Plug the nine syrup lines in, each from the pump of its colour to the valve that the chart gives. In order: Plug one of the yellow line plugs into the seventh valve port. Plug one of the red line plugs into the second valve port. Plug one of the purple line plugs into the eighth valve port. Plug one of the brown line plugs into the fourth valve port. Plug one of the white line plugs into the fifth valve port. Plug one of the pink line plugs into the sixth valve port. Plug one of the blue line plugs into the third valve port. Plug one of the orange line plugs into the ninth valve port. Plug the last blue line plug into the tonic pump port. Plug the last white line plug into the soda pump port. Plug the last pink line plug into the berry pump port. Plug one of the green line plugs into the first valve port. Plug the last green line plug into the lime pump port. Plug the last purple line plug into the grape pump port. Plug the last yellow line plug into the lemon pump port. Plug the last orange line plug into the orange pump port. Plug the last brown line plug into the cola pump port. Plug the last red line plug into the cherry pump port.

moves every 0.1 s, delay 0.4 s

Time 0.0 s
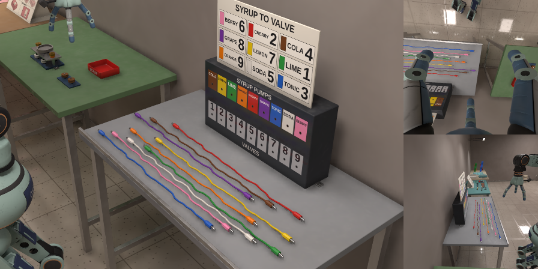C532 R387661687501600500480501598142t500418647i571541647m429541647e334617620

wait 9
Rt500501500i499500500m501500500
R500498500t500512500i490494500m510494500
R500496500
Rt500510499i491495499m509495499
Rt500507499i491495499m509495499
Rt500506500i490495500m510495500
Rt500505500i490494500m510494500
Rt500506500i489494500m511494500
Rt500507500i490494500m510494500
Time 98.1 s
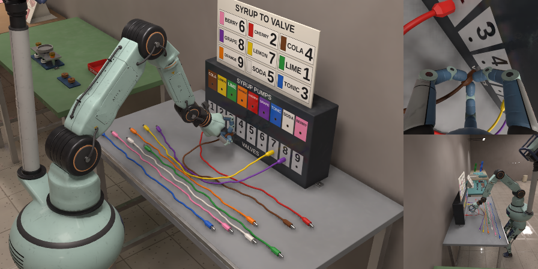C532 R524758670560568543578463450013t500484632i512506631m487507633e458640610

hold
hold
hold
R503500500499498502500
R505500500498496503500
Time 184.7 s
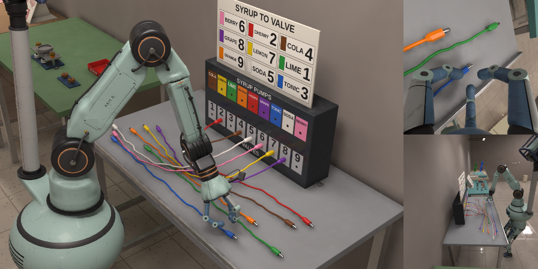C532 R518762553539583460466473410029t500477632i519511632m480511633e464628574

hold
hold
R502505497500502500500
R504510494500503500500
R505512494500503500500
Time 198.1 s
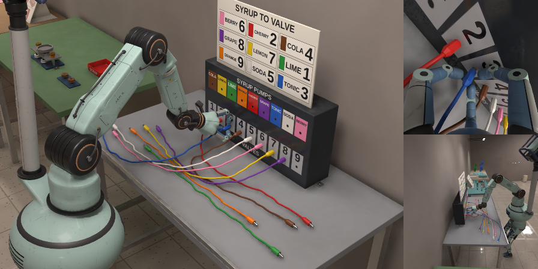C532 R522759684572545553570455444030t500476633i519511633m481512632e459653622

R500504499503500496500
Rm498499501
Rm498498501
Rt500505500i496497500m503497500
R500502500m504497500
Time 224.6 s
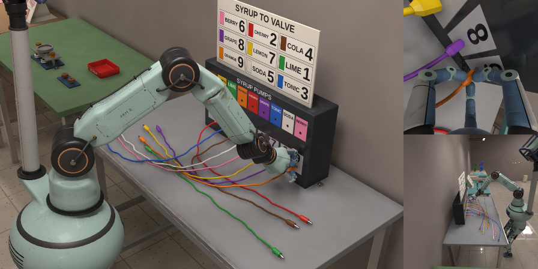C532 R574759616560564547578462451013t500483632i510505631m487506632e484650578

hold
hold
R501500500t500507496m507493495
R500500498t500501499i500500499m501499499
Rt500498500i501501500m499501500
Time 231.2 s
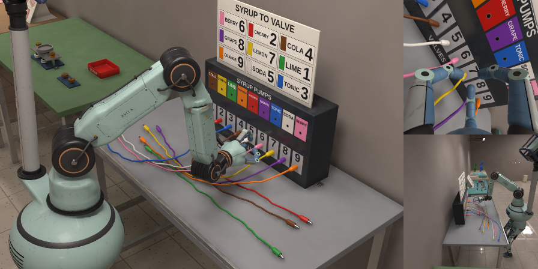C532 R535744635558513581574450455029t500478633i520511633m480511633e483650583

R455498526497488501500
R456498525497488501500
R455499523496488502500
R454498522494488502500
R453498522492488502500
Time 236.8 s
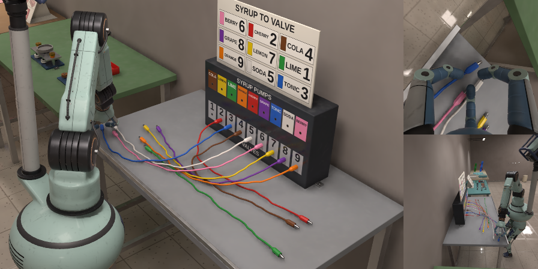C532 R397767705481584551567473569029t500478633i520511633m480512633e415640630

R500508504500501500500
R500507501
R500505500
R500503500
R500502500
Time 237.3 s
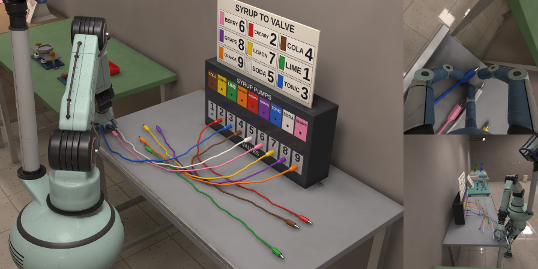C532 R396772710483584551569473567029t500478633i520511633m480512633e413645634

hold
Rt500499500
hold
Rt500505500i496498500m504497500
R501501499
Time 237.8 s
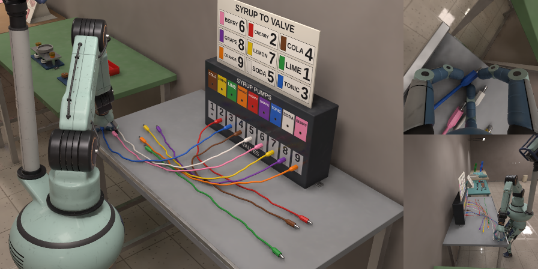C532 R396774710483584552570473567029t500478632i520511633m481512633e413646635

R502501497i495498500m504497500
R502502498t500503501i495498500m504497500
Rt500503501i500500499m504497500
R501503500t500499500i499499499m501499499
R501504500t500501498i496497497m503498497
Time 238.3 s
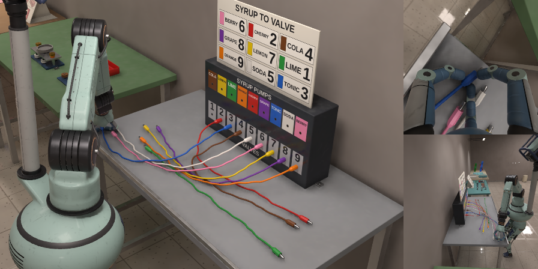C532 R396774710483584551570473567021t500482632i517510633m484510633e413646635

Rt500502497i493496496m504497496
R500504500
Ri494497497
R501504500t500501500
hold
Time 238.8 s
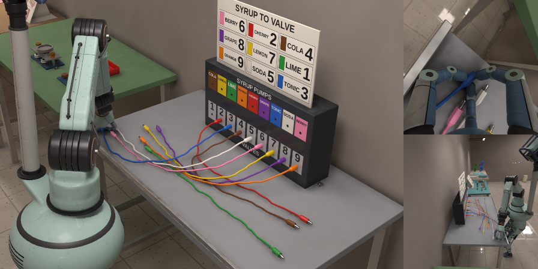C532 R396775709483584552570473566018t500484632i516509632m486509632e414646635

hold
hold
R500502500t500501500i497499499m501498499
R500501500t500500499i499500500m501500500
R500500500t500498500i502501500m498501500
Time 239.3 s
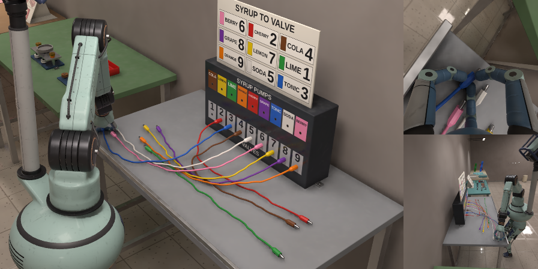C532 R396775709483584552570473566017t500484631i515508632m487509631e414646635

Rt500495500i504502500m496502500
R501500499i504502500
R501500497
R501500497
R501500497t500498501
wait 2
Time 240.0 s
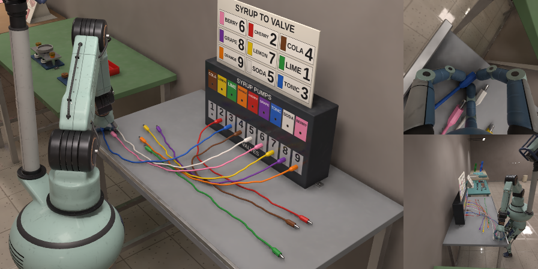C532 R397774709483584552570473567024t500480631i518510632m483510631e414646635

hold
R500501500t500504502i496498501m503498501
R500502500
R500503501t500504501m503498501
Rt500504500i495498500m504497500
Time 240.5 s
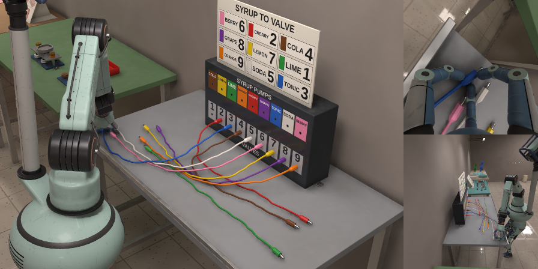C532 R397774708483584551570473567026t500479631i519510632m483511632e414645634

R501504502t500499500i500500499m502498500
R501505501t500500499i496498498m502498498
Rt500502499i495497497m504497497
Rt500502499i494497497m504497497
hold
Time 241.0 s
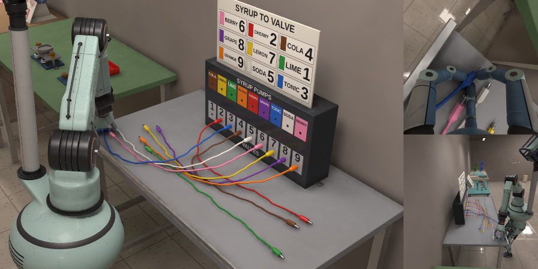C532 R397774708483584551570473567018t500484632i516509633m486509633e414645635

Rt500502499
hold
hold
R500503501t500501500i497498499m502499499
R500502501t500500501i499500500m501500500
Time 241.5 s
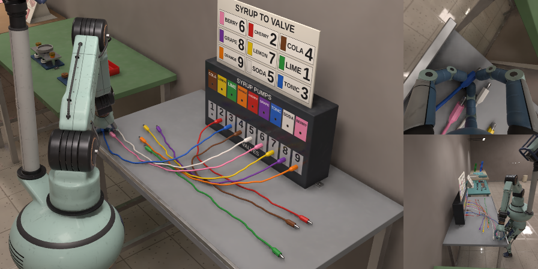C532 R397775708483584552570473567018t500484631i516509632m487509632e414645635

R501501501t500498500i502501500m498501500
R501500501t500495500i504502500m496502500
R501499500i504502500
R501497498i502501500m497501500
R501497497t500497500
R501499496m498501500
R501502497t500499501
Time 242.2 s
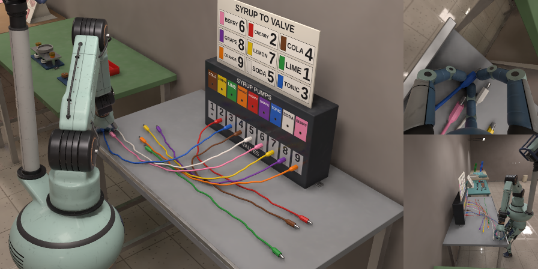C532 R397774708483584551570473567024t500481631i519511632m484510632e414645634

R500503499
Rm499500500
hold
R500501500
hold
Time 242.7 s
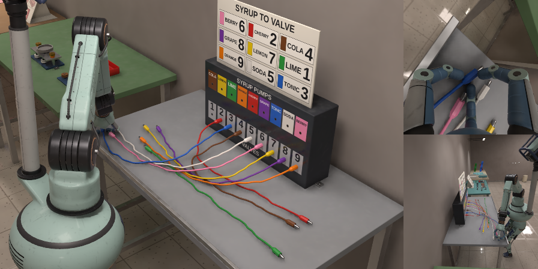C532 R397774706483584552570473567028t500478632i519511632m481512632e414644634

Rt500499500
Rt500498501
Rt500504501i496498500m504497500
R500502500
Rt500504500i496498500
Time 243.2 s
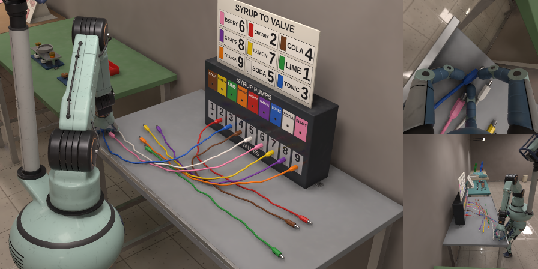C532 R397774706483584551570473567028t500479632i519511632m481511632e414644634

R500503501t500504500i496498500m504498500
R500504501t500504500i500499500m504498500
Ri501500500m500500501
R500505500t500499500i499499500m501500500
Rt500501498i495497498m503498497
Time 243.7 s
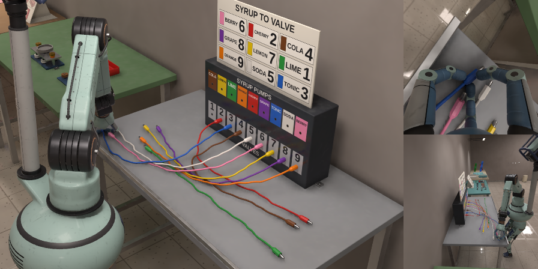C532 R397774706483584552570473567020t500483632i516510632m485509632e414645634

Ri494496498m504496497
hold
Rm504497498
Ri495497498
hold
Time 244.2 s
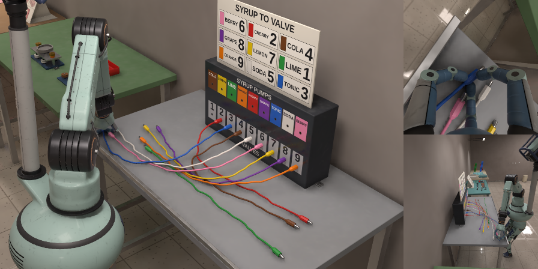C532 R397775706483584552570473566018t500485632i517510632m487508632e414645634

hold
R500498500507500502500
R500492499515500504500
R501487499518500505500t500502499i498499500
R502486499518500505500t500503499i497499499m503498498
R502486499518500506500t500503499i497498499
R500488500514500505500t500502502i499499503m501499503
R500494500508500502500t500502502i499499503m501500503
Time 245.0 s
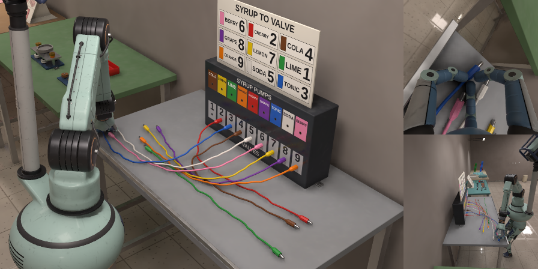C532 R397771706479573565571466561011t500486631i512507630m490506630e416644634

Rt500502502i499499503m501499503
Rt500504501i496498501m503498501
R500500500t500500501i500501500m499500500
R500497500495500499500t500486501i510506500m488507500
R499493499489500497500t500486500
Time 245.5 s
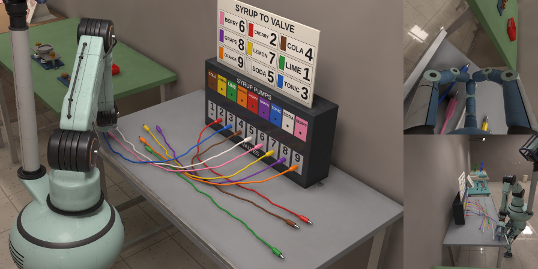C532 R397766706475557578574459553005t500490632i510506632m492505632e418646635

R499492498485500496500i509505500m490506500
R499495497484501495500
R499500498485501495500
R499504499487500496500
R500504501491500498500
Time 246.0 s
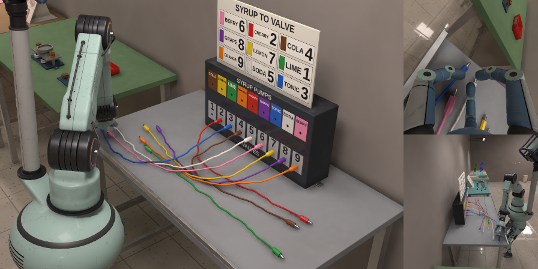C532 R397764706477568570572463559026t500478633i518510633m482510633e417641630

hold
hold
R500500500
hold
R499503503499500499500
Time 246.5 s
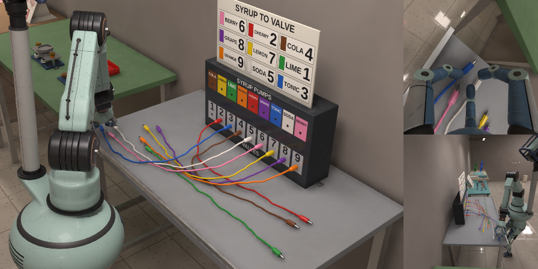C532 R397765705482581556571471565029t500477633i519511633m480511633e415638629

R498508506498499499500
R497511508498499499500
R498511508498499499500
R498510507498499499500
R499509505498500500500
R499508502499500500500
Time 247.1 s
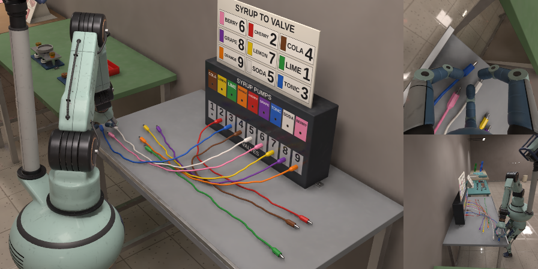C532 R397768707483582554570472566029t500477633i519511633m480511633e414641631

R500506501
R500505500
R500504500
R500503500
hold
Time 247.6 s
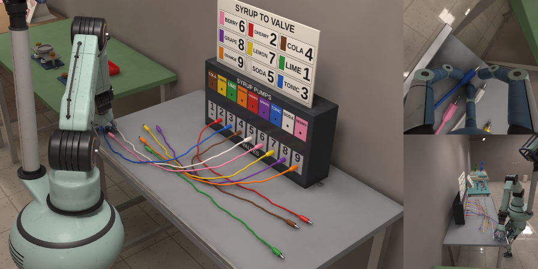C532 R396773709483584552569473567029t500477633i519511633m480511633e413645634

hold
Rt500506500i496497500m504498500
R500502500
R500503500i496497500m504498500
Rt500504500i495498500m504497500
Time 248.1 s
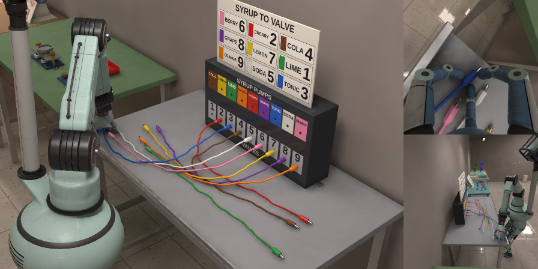C532 R396774709483584552569473567029t500478633i519511633m480511633e413646635

R501503501i500500499m504497500
R501504501t500499500i498499499m501499499
Rt500500498i495497497m503498497
Rt500502498i493496496m504497496
R501503500
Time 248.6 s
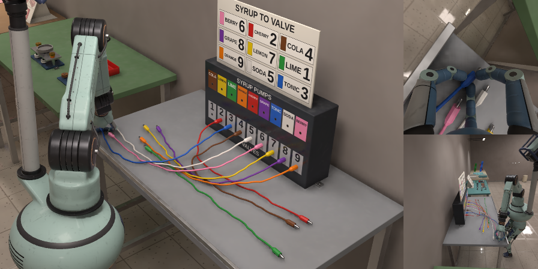C532 R396774709483584552569473567018t500484633i516509633m485509633e413646635

Rt500502499m504497498
hold
hold
R501502500t500501500i498499499m502499499
R501500500t500501500i499500500m500500499
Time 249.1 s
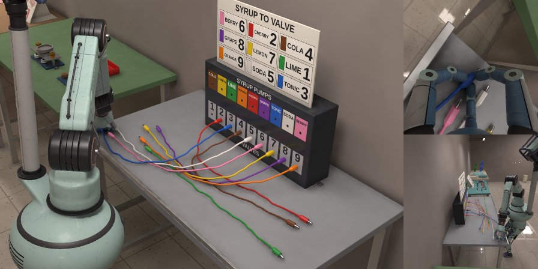C532 R396775709483584552569473567016t500484631i514508632m486509631e413646635

Rt500498500i502501500m498501500
R500499500t500496500i504502500m496502500
R500497500t500495500i504502500m496502500
R500496499i503502500
R501497498t500497500
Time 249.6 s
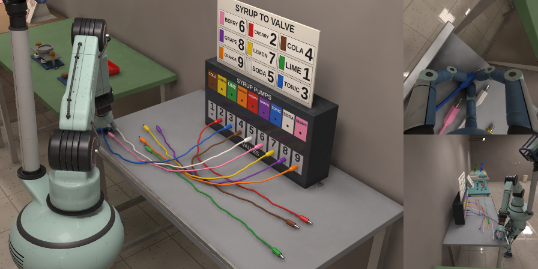C532 R396774709483584552569473567017t500484632i515508632m486509631e413646635

R501499498t500498501i501501501m498500501
R501502499i501501501
R500503499
hold
hold
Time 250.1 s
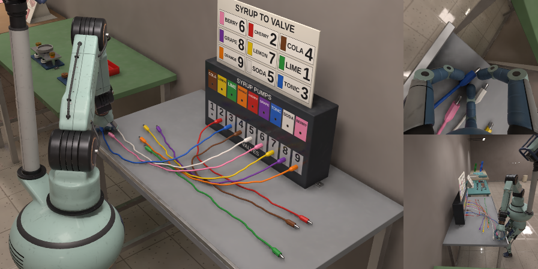C532 R396773708483584552569473567027t500478632i519511632m482511631e414645634

hold
R500501500t500506500i496497500m504498500
R500502500
R500502500i496497500
R500503501t500504500i495498500m504498500
R501503501i500500499m504498500
R501504501t500499500i498499499m501500500
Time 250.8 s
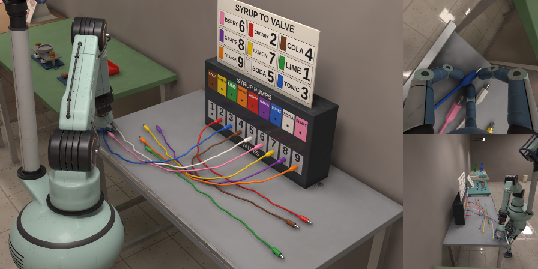C532 R396774708483584552569473567024t500480633i518510633m482510632e414645634

Rt500500498i495497497m502498497
Rt500501498i493496496m504497496
hold
Ri494497497
hold
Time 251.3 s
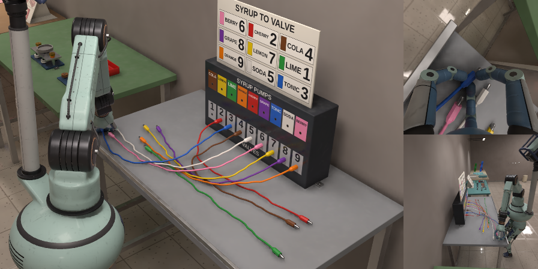C532 R396774708483584552569473567018t500484632i516509633m486509633e414645635

hold
R500502499t500501500i497498499m502499499
R500500499t500500501i499500500m500499500
Rt500498500i502501500m498501500
R501499500t500495500i504502500m496502500
R501498500
R501496499
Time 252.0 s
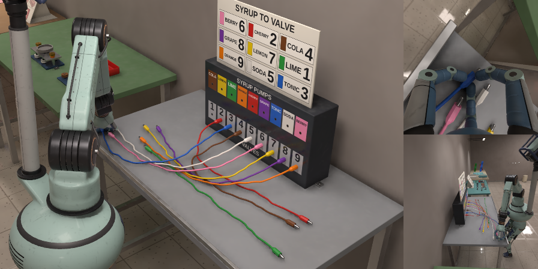C532 R396775708483584552569473567017t500484631i515508632m486509631e414645635

R501497498t500498500i502501500m498501500
R501499497t500499501m498501501
R500502498t500499501
R500503500t500499501
hold
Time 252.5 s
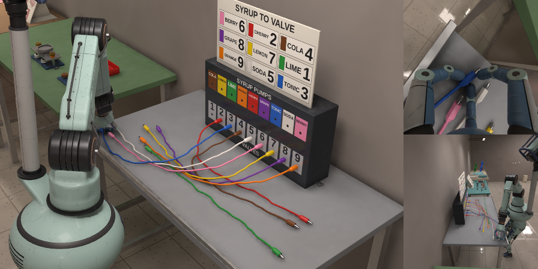C532 R396773708483584552569473567026t500479631i519510632m483511631e414644634

hold
hold
R499500498t500505500i496498500m504497500
hold
R499501498t500505500i496498500
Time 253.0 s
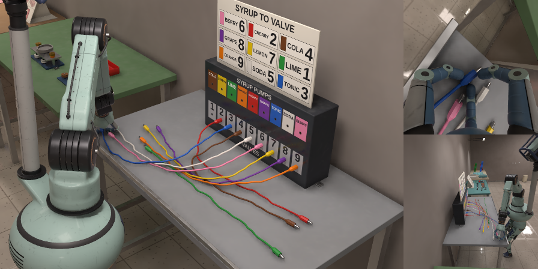C532 R397774707483584552569473567029t500478632i520511632m481512632e414645634

R500502500t500504500i496498500m504498500
R500502500t500503500i496498500m504498500
R500503500t500499500i499500500m500499500
R500504500t500500499i497498498m502498498
Rt500501498i495497497m504497497
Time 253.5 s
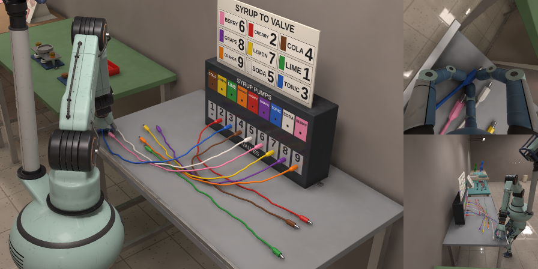C532 R396774706483584552569473567019t500484632i516509632m485509632e414645634

R500504500m504498497
Ri496498499m503498498
hold
Ri498499500
hold
